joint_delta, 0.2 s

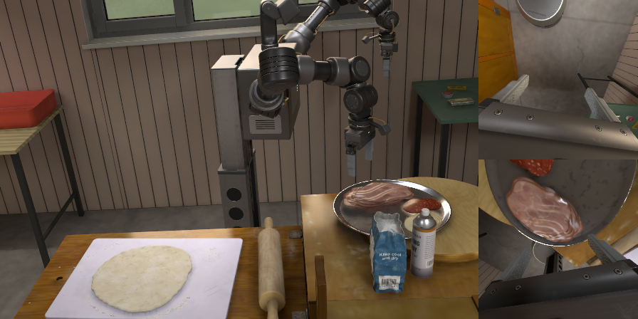R joints -18 123 22 125 -71 25 -15, 379 -459 245, 0 0 -100, -41 -91 0, 110. L joints 139 36 -125 110 -75 35 157, 478 296 308, 0 0 -100, 0 100 0, 110. Torso joints 766. Base. Camera 378 -1934 978, -22 88 -43, 98 20 -9

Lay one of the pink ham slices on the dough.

R488491490488504484483460 L499499500500500500500500 B500500500
